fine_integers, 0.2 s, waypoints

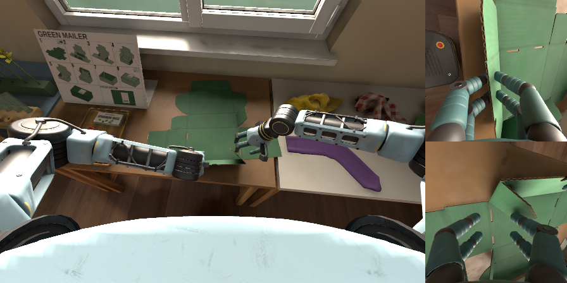R 415 -124 837, 8 34 -94, -1 94 34, 48, tips 19 -33 131, 19 32 131, -19 33 131, -19 -33 131. L 349 59 831, 37 -1 -93, 93 -4 37, 0, tips 19 3 130, 19 -11 130, -19 -8 130, -19 6 130. Base. Head 0 62. Camera 117 0 1443, 47 0 -88, 0 -100 0
41521,-12401,83664,3,30109,5334,4845,1856,-3315,13083,1857,3150,13088,-1857,3280,13098,-1857,-3268,13112,34881,5852,83127,20568,19615,3831,0,1873,287,12987,1857,-1082,12994,-1857,-803,13021,-1857,555,13007,0,0,0,16,10821

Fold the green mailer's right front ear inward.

41782,-15053,84039,26,30120,5484,5107,1856,-3319,13079,1857,3418,13099,-1857,3319,13101,-1857,-3235,13113,34910,5893,83019,20623,19568,3792,0,1869,-647,12554,1857,1039,11892,-1857,1296,11831,-1857,-1260,12057,0,-12,-1,-4,10808
